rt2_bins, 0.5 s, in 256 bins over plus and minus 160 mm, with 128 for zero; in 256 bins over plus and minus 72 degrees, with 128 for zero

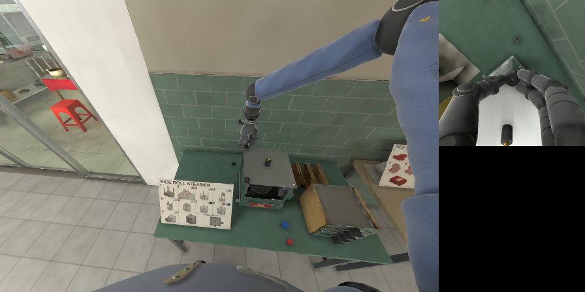R 797 -101 318, -1 0 -100, 72 -69 -1, 20, tips 0 -23 177, 15 20 178, -15 18 178. Base. Camera 140 3 973, 70 7 -72, 10 -100 0

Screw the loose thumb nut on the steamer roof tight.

0 128 128 128 128 128 86 249 128 131 128 128 124 127 128 125 127 128 128 128
